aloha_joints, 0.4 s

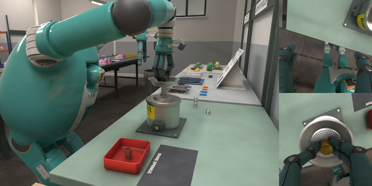R joints 117 54 -69 106 104 -97 -159, 449 -74 196, 0 -1 -100, -52 -85 0, 19, tips 0 -18 145, 12 17 146, -12 18 147. L joints 148 73 -96 129 -56 81 -10, 340 135 239, -1 0 -100, 0 -100 0, 126, tips 0 75 146, 12 -74 146, -12 -74 146. Torso joints 413. Base. Camera 440 -880 333, -10 97 -24, 99 11 -1
[2.581, 1.280, -1.676, 2.254, -0.975, 1.408, -0.174, 1.00, 0.000, 0.075, 0.146, 0.012, -0.074, 0.146, -0.012, -0.074, 0.146, 2.035, 0.939, -1.198, 1.852, 1.815, -1.687, -2.771, 0.15, 0.000, -0.018, 0.145, 0.012, 0.017, 0.146, -0.012, 0.018, 0.147, 0.413, 0.000, 0.000, 0.000]

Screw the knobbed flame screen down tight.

[2.582, 1.280, -1.676, 2.255, -0.975, 1.408, -0.173, 1.00, 0.000, 0.075, 0.146, 0.012, -0.074, 0.146, -0.012, -0.073, 0.146, 2.044, 0.941, -1.212, 1.849, 1.821, -1.678, -2.469, 0.02, 0.000, 0.014, 0.128, 0.012, -0.005, 0.136, -0.012, -0.006, 0.135, 0.413, 0.000, 0.000, 0.000]
